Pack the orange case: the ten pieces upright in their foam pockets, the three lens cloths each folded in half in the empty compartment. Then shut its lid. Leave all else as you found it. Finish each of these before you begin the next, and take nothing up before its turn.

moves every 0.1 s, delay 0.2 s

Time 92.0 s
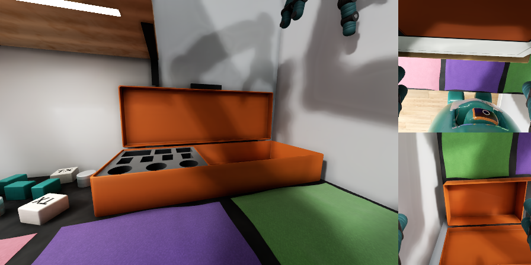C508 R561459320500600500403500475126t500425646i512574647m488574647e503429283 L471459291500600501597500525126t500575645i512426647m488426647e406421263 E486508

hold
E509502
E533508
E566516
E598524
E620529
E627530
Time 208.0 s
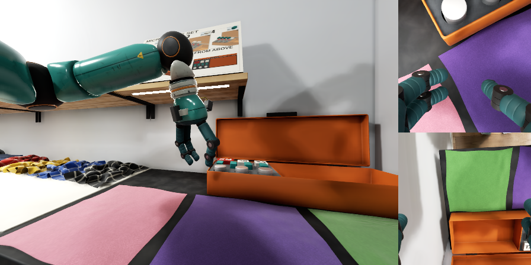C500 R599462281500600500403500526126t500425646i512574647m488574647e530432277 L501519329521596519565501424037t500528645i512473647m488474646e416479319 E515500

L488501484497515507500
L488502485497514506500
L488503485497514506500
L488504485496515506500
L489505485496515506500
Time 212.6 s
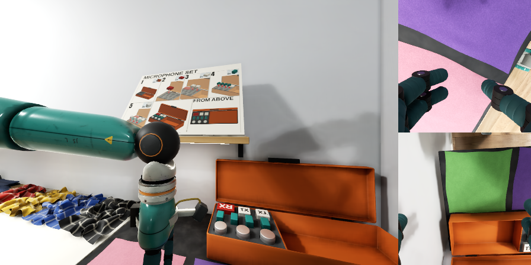C500 R598505277500600500403500525126t500425646i512574647m488574647e523456265 L485566306500600500509500400037t500528645i512473647m488474646e410497298 E515500

B486528499
B484531499
B483533499
B483534499
B482535499
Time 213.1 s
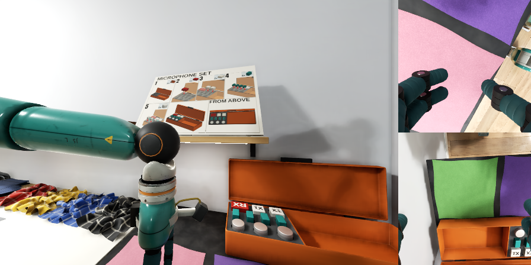C500 R598505277500600500403500525126t500425646i512574647m488574647e522456264 L485566306500600500509500400037t500528645i512473647m488474646e410497298 E515500

B482535499
B483534500
B484532500
B485529499
B487526499
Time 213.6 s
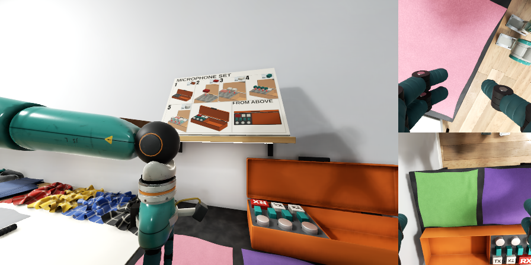C500 R598505277500600500403500526126t500425646i512574647m488574647e523456265 L485566306500600500509500400037t500528645i512473647m488474646e410497299 E515500

B489522499
B492516500
B494511500
B497506500
hold
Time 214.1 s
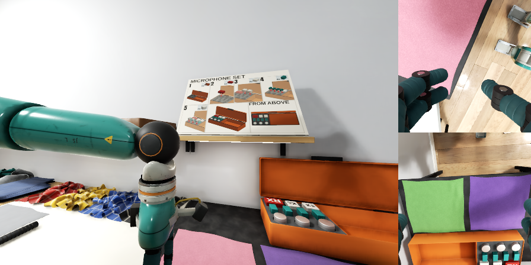C500 R598505277500600500403500526126t500425646i512574647m488574647e525456265 L486566306500600500509500400037t500528645i512473647m488474646e412497299 E515500

hold
hold
R500500500 L500500500
R499500500500499500500
R500501500
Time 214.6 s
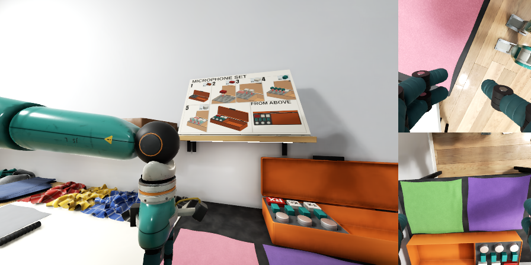C500 R598505277500600500403500526126t500425646i512574647m488574647e524456265 L485566306500600500509500400037t500528645i512473647m488474646e412497299 E515500

R500502500500498500500
R500503500501497501500
R500504500501496501500e501504502
R500504500501496500500e501506502
R500505500501495500500e500506502
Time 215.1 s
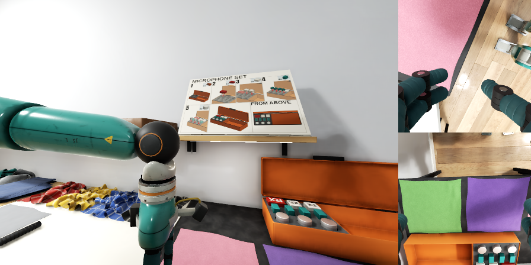C500 R598506277499600501402499522126t500425646i512574647m488574647e525456265 L485566306500600500509500400037t500528645i512473647m488474646e412497299 E515500

R500504500501494501500e501505502
R500506500501494501500e502506503
R500506500502493501500e501506502
R500508500501492501500e501507502
R500507500501491501500e501507502
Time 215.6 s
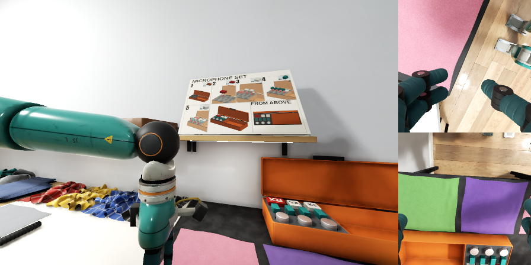C500 R598509277498600503401497511126t500425646i512574647m488574647e525460267 L485566306500600500509500400037t500528645i512473647m488474646e412497299 E515500

R500509500502491501500e501509503
R501509500503490500500e501509503
R501509500503489500500e501509503
R500509499502489500500e502510502
R500510499502488500500e502511502
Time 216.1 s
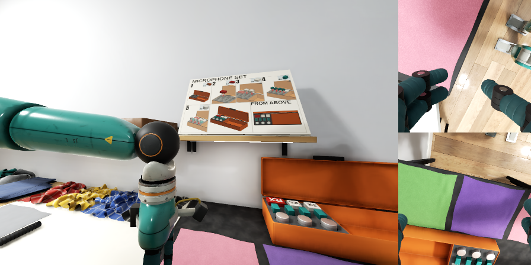C500 R598513277496600506400496493126t500425646i512574647m488574647e526464268 L485566306500600500509500400037t500528645i512473647m488474646e412497299 E515500

R501510500503487500500e502511503
R501512499503486500500e503513504
R501511499504486499500e502513503
R502510499504485499500e502512502
R502512499504484499500e503514502
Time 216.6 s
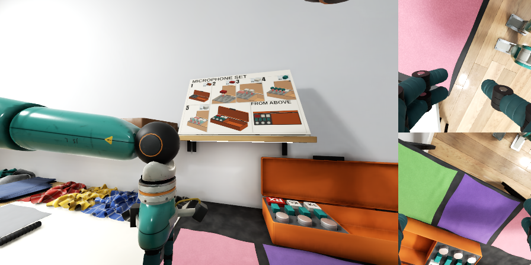C500 R598519277494599510405498468126t500425646i512574647m488574647e527471270 L485566306500600500509500400037t500528645i512473647m488474646e412497299 E515500

R502512499504484498500e502515502
R502512498504484497500e501515502
R502512498505483497500e502516501
R502512498505481497500e502516501
R502512497505480496500e502516500
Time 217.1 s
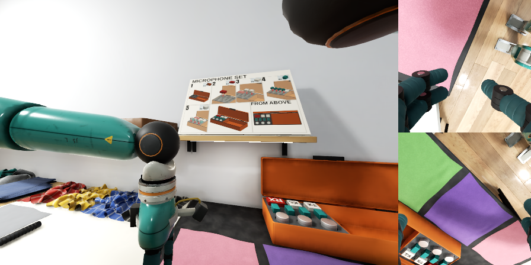C500 R599526277494598516419505441126t500425646i512574647m488574647e529479271 L485566306500600500509500400037t500528645i512473647m488474646e412497299 E515500

R502513497505480495500e502518501
R503511497505480494500e502517500
R503512497504479494500e502518500
R503510497505478493500e502518499
R503511496505478492500e502520498
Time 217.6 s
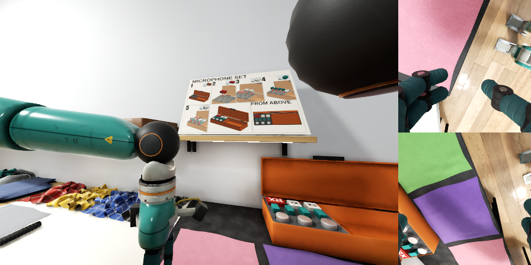C500 R601533275495597524448518416126t500425646i512574647m488574647e530488271 L485566306500600500509500400037t500528645i512473647m488474646e412497299 E515500

R503511495505477491500e502519497
R503511495505476491500e502519497
R503510495504476490500e502520497
R504510495504475489500e502520496
R504509494504474488500e502520495
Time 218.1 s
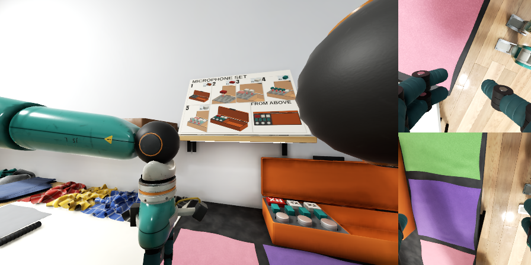C500 R603539273499595532493531405126t500425646i512574647m488574647e531500269 L485566306500600500509500400037t500528645i512473647m488474646e412497299 E515500

R503508493503473487500e501520494
R504509492502473486500e501522494
R505508492501472485500e502522494
R506507491499471484500e503523493
R509507490496470482500e505525491
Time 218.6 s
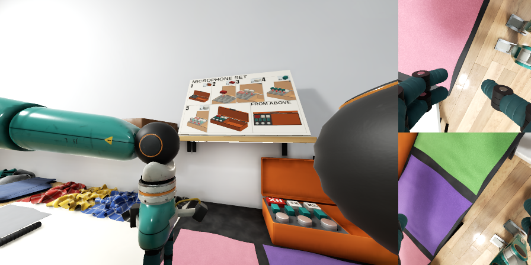C500 R605544270504592538547532418126t500425646i512574647m488574647e533511266 L485566306500600500509500400037t500528645i512473647m488474646e412497299 E515500

R516506487490470481500e509528489
R523505484482474483500e514529488
R529500482475484485500e518527489
R532493482471495486500e519522491
R533484482469502485500e519519492
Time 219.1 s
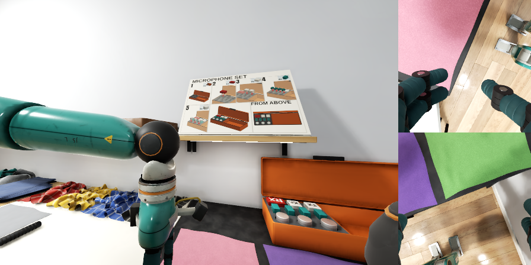C500 R614547262518596524588496452126t500425646i512574647m488574647e539526261 L485566306500600500509500400037t500528645i512473647m488474646e412497299 E515500

R532474482468506482500e519517491
R529465484468508479500e519517490
R525456488468508475500e519517489
R519448493467508471500e518517487
R511442501467507468500e518518485
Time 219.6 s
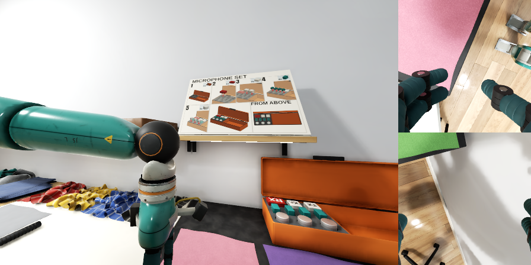C500 R632533251548580465573441465126t500425646i512574647m488574647e550536256 L485566306500600500509500400037t500528645i512473647m488474646e412497299 E515500

R501438511467505465500e518518484
R490438521466503463500e517518483
R477440532466501460500e516518481
R462446544467498458500e516517479
R449457554467495455500
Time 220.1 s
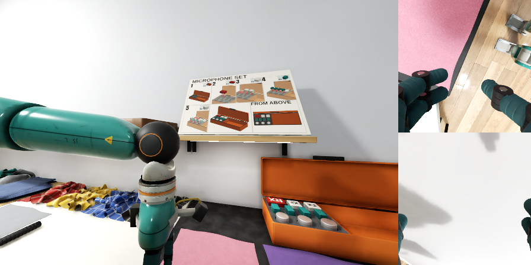C500 R633498256571502430516402513126t500425646i512574647m488574647e559545247 L485566306500600500509500400037t500528645i512473647m488474646e412497299 E515500

R437471561468490451500
R430486565470480447500
R436498560474470449500e531513471
R454504547478465459500e531508475
R472504535482463470500e531504478
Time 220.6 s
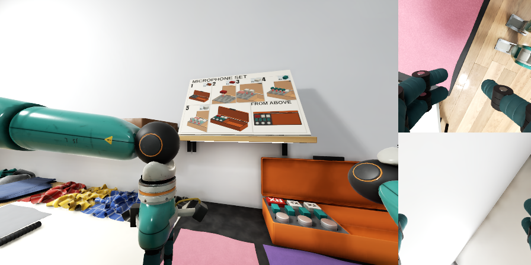C500 R600479288538413469430451552126t500425646i512574647m488574647e572553233 L485566306500600500509500400037t500528645i512473647m488474646e412497299 E515500

R485502525484463479500e531500481
R492500520484465486500e530498482
R496498517483466491500e529495483
R498498514482467494500e527494483
R499498512482468497500e526493484
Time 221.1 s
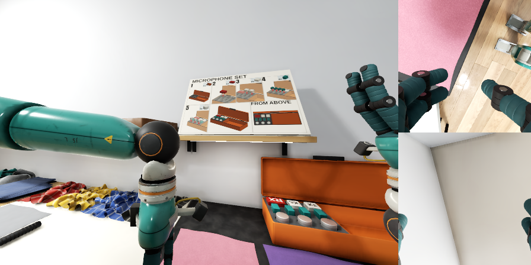C500 R587481306498401513400501497126t500425646i512574647m488574647e588553223 L485566306500600500509500400037t500528645i512473647m488474646e412497299 E515500

R499501512481469499500e526492485
R499502512480470501500e525491485
R498502510479472503500e524490485
R498505509478473505500e523489485
R498508509477475507500e522488485
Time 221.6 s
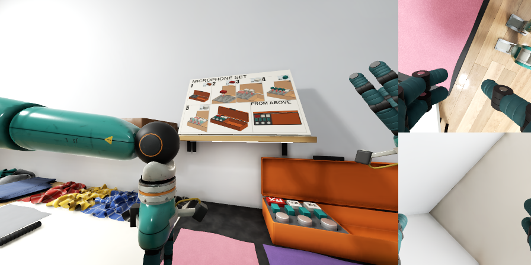C500 R585481314479412542419492442126t500425646i512574647m488574647e601548215 L485566306500600500509500400037t500528645i512473647m488474646e412497299 E515500

R498509509477477508500e521486486
R498512508476479509500e520486485
R499514507475481511500e519486485
R499515506474483512500e518485485
R500515505474485514500e517484486
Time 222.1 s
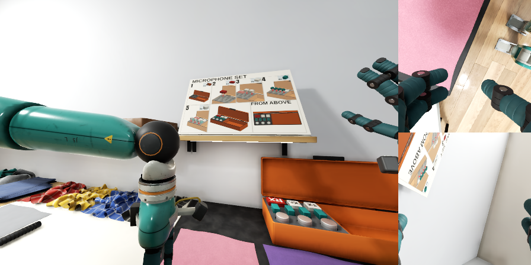C500 R584487319466432565454452426126t500425646i512574647m488574647e613541207 L485566306500600500509500400037t500528645i512473647m488474646e412497299 E515500

R501516504474488516500e516484487
R502518503473490517500e515485487
R502519502473491519500e513485488
R503520501472494521500e511486489
R503520500471497522500
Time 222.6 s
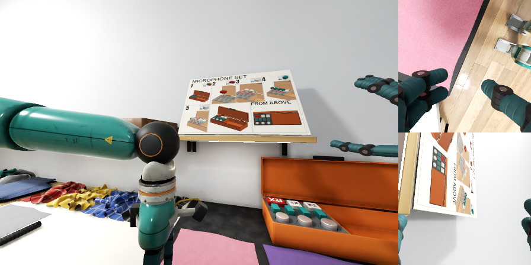C500 R585497322464460585490412454126t500425646i512574647m488574647e621533200 L485566306500600500509500400037t500528645i512473647m488474646e412497299 E515500

R502521499472500522500
R500521497474501520500
R499521496477503516500
R499520495479504512500
R499520493480503509500
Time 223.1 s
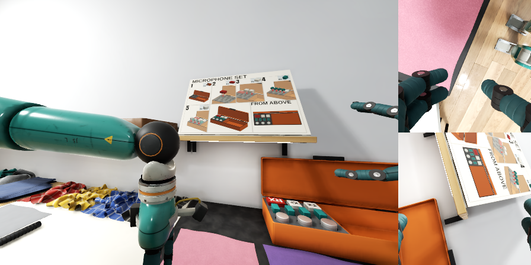C500 R586509322471495596530405503126t500425646i512574647m488574647e624529196 L485566306500600500509500400037t500528645i512473647m488474646e412497299 E515500

R500519492482503505500e499502500
R500520492484503501500e494509502
R501520492486503498500e493509502
R503518492487502496500e494508503
R505519491487501495500e493509504
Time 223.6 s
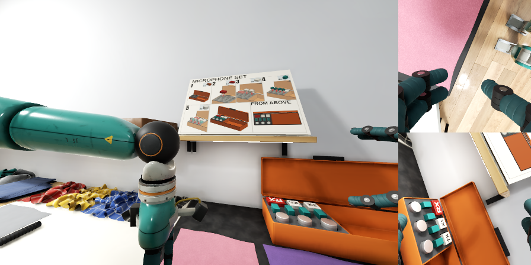C500 R586521318477525594541415532126t500425646i512574647m488574647e622532196 L485566306500600500509500400037t500528645i512473647m488474646e412497299 E515500

R507519491488500493500e493510504
R508517491489500491500e493509504
R509518491489500491500e492510505
R509516491490499491500e492510505
R510516490490498491500e492509504
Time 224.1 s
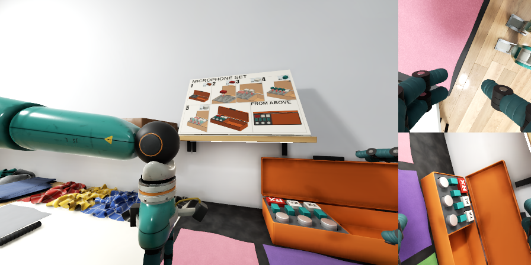C500 R590532313484548586531420551126t500425646i512574647m488574647e618537198 L485566306500600500509500400037t500528645i512473647m488474646e412497299 E515500

R510516489490498491500e492508504
R510515489491498491500e492508504
R509516489491497492500e492508504
R508514489491497492500e492508504
R507512489491497493500e492507505
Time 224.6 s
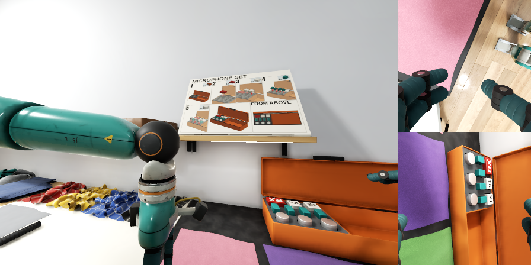C500 R595541307490565575516426566126t500425646i512574647m488574647e614542199 L485566306500600500509500400037t500528645i512473647m488474646e412497299 E515500

R507512488491497494500e492506504
R506511488492496495500e493506503
R505511489492496496500e494505503
R504511490492497496500e495505503
R503508490494497496500e495504503
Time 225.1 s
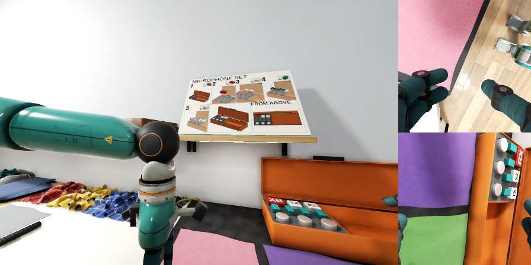C500 R599548300494577563503437578126t500425646i512574647m488574647e609546201 L485566306500600500509500400037t500528645i512473647m488474646e412497299 E515500

R503508490494497497500e495505502
R503506491494497498500e495504503
R502505492495497498500e495503503
R501505493496497498500e496502501
R501505494496498499500e497502501
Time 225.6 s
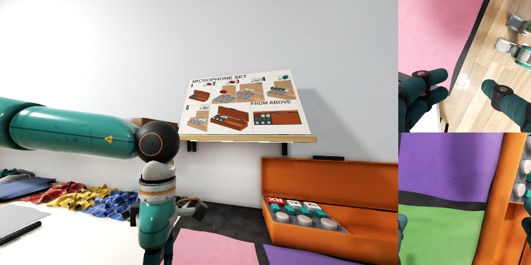C500 R601553295495585553495447584126t500425646i512574647m488574647e607548202 L485566306500600500509500400037t500528645i512473647m488474646e412497299 E515500

R501504495497498499500e498502502
R501503496497498499500e498502501
R500501497e498501501
R500500498e499500501
R500502498499500500500e500501500
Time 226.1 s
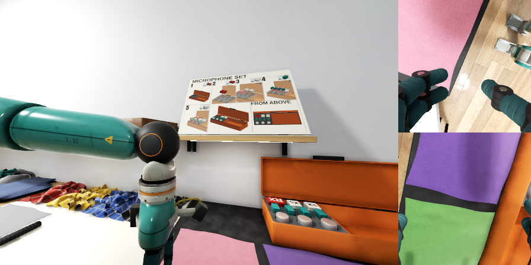C500 R601555291495588548490452587126t500425646i512574647m488574647e605549203 L485566306500600500509500400037t500528645i512473647m488474646e412496299 E515500

hold
hold
hold
R500503502498500500500t500501500i500498500m500498500 L508502499t500502500i500498500m500498500
R500506503497500499500t500510500i500490500m500490500e506494503 L517503497t500506500i500494500m500493500
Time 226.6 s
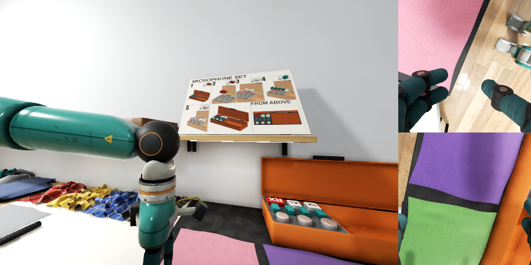C500 R601555291495588547490453588126t500425646i512574647m488574647e605549203 L485566306500600500509500400037t500528645i512473647m488474646e412497299 E515500

R500509505495500499500t500512500i500488500m500488500e509491504 L527505496501500500500t500506500i500494500
R500511506494500500500t500511500i500489500m500489500e509490507 L535506495502500499500
R500512506493500500500t500508499i500490499m500490499e507491509 L538507495
R500513506493500499500t500506500i500489500m500489500e506492510 L537507495501500499500
R500512507493500499500t500506500i500489500m500489500e506492511 L537506495502500499500
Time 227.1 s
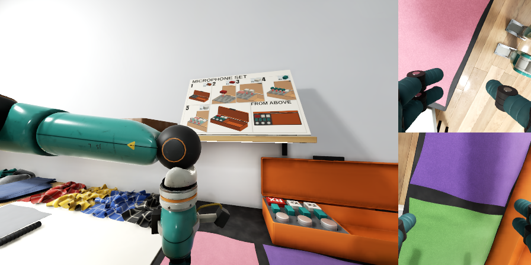C500 R601560293495592539490461591106t500438646i512561647m488561647e609545206 L499568304501600501509501400049t500533645i512468647m488467647e427501302 E515500

R499512507493500499500t500506500i500488500m500488500e504492511 L537507494502499499500
R499512507494500499500t500507500i500488500m500488500e501494512 L538507495
R500512507494500500500t500508500i500488500m500488500 L538506495502500499500
R500513506493500500500t500509500i500488500m500488500 L537508494
R499511506493500499500t500509500i500495500m500495500e502493513 L537506495502500499500
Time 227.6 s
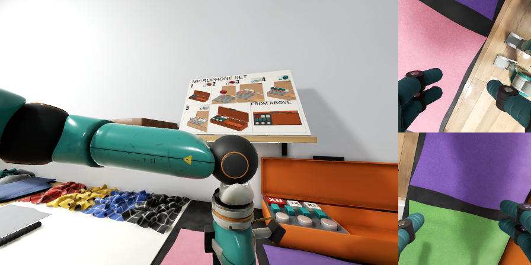C500 R601567297497596527489473596079t500447646i512543647m488543647e610541213 L520572301502600503510503401049t500534645i512467647m488467647e447505302 E515500

R499512507493500499500t500509500i500495500m500495500e503491513 L537506495
R500512507494500499500t500509500e502492513 L537506495502500499500
R500512507494500499500t500506500i500499500m500499500 L538506495502500498500
R500512506493500499500t500507499i500492499m500492499 L536507495
R500509505495500500500t500503500i500499500m500499500 L529505496501499499500
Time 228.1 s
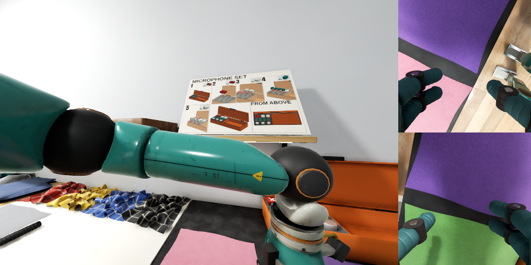C500 R601574300499599514489486598057t500460646i512534647m488534647e610537221 L541575298503600506510506401049t500534645i512467647m488467647e467507297 E515500

R500507504497500500500t500508499i500494499m500494499 L521503497
Rt500502500i500502500m500502500 L510501499501500499500
hold
Rt500498500 L500500500
hold
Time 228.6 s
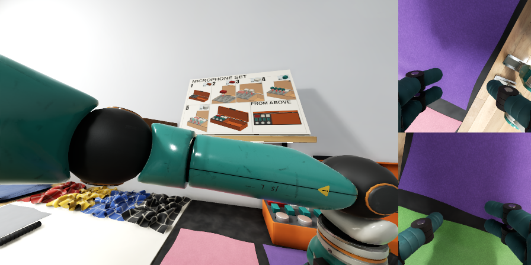C500 R601578302499600507489493599046t500467645i512531646m488531646e609537225 L552578296504600507511507401049t500534645i512467647m488467647e476507293 E515500

hold
Le498514495
R500500500499500500500 L500500499e497527490
L501501498500501500500e499531487
R499500500500500500500 Le501530485
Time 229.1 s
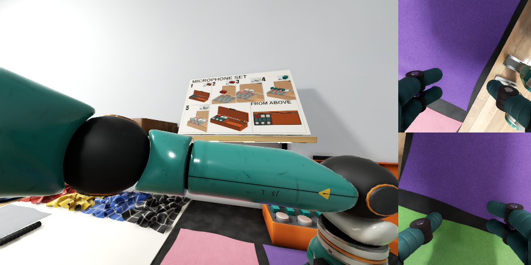C500 R601578302499600507489493599050t500466645i512532646m488532646e609537225 L552578296505600507511507401049t500534645i512467647m488467647e475513290 E515500

L501500499e502528483
Le503525481
Le505524479
L501500499e507522478
Le507519479
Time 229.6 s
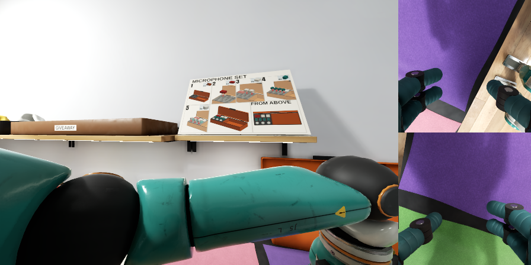C500 R601577302499600507489493599050t500466645i512532646m488532646e609537225 L552578297505600507511507401049t500534645i512467647m488467647e477528281 E515500

hold
hold
hold
hold
B501502499
B504507493
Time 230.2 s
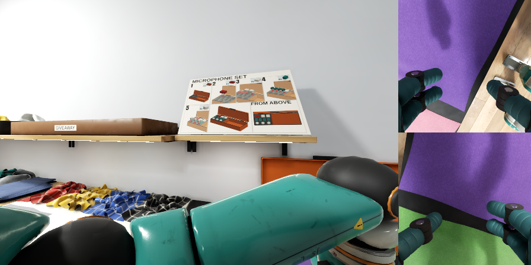C500 R601578302499600507489493599050t500466645i512532646m488532646e609537225 L552578296504600507511507401049t500534645i512467647m488467647e479533275 E515500

B510515484
B516522476
B519527472
B520528471
B518525473
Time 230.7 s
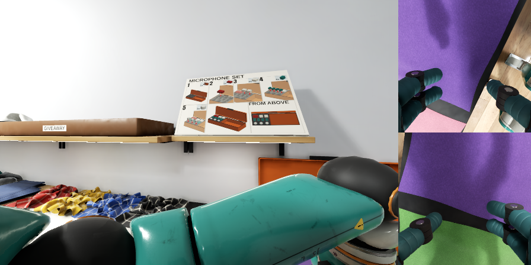C500 R601578302499600507489493599050t500466645i512532646m488532646e608537225 L552578296504600508511507401049t500534645i512467647m488467647e478533277 E515500

B514520478
B509513486
hold
B500500499
B500500499
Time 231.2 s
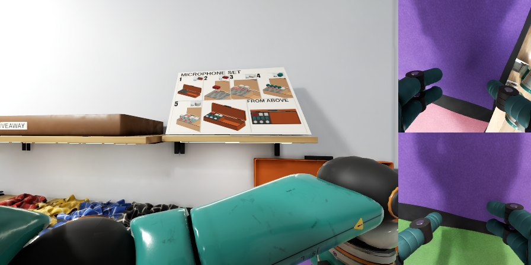C500 R601578302499600506489493599050t500466645i512532646m488532646e609537224 L552578296505600507511507401049t500534645i512467647m488467647e479533275 E515500

B501502498
B502503497
B503504497
B503504496
B503505495
